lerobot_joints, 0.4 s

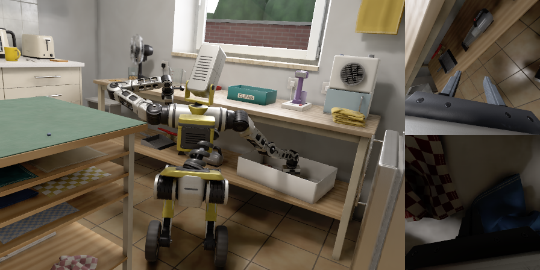R joints 33 38 34 28 12 -64 -51, 401 -656 295, 20 -12 -97, -3 -99 12, 3. L joints 117 59 -83 134 89 -86 -13, 390 171 744, 57 -13 -81, -82 -6 -57, 51. Torso joints 12. Base. Camera -1495 -13 1121, 96 -1 -28, 1 -100 8
{"right_j1.pos": 33.1, "right_j2.pos": 38.3, "right_j3.pos": 34.3, "right_j4.pos": 27.8, "right_j5.pos": 12.0, "right_j6.pos": -63.7, "right_j7.pos": -51.3, "right_grip.pos": 3, "left_j1.pos": 117.0, "left_j2.pos": 59.4, "left_j3.pos": -82.6, "left_j4.pos": 133.8, "left_j5.pos": 89.1, "left_j6.pos": -86.1, "left_j7.pos": -12.7, "left_grip.pos": 47, "t1.pos": 11.7, "forward.pos": 0.0, "left.pos": 0.0, "turn_left.pos": 0.0}

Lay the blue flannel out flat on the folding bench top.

{"right_j1.pos": 21.9, "right_j2.pos": 34.7, "right_j3.pos": 37.0, "right_j4.pos": 51.3, "right_j5.pos": 15.2, "right_j6.pos": -73.1, "right_j7.pos": -53.9, "right_grip.pos": 0, "left_j1.pos": 117.0, "left_j2.pos": 59.3, "left_j3.pos": -82.6, "left_j4.pos": 133.8, "left_j5.pos": 89.1, "left_j6.pos": -86.1, "left_j7.pos": -12.7, "left_grip.pos": 47, "t1.pos": 11.7, "forward.pos": 0.0, "left.pos": -0.1, "turn_left.pos": 0.0}
